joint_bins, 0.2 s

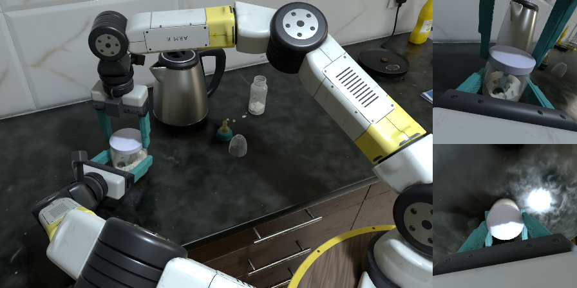R joints 32 60 64 66 120 -86 -75, 729 -215 102, 0 0 -100, -98 -17 0, 80. L joints 3 71 23 66 57 55 55, 729 -218 41, 0 -96 -27, -100 0 1, 85. Camera 309 355 712, 24 -70 -67, -93 -35 3

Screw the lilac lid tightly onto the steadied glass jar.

125 124 118 128 136 132 196 162 128 128 128 128 128 128 128 174
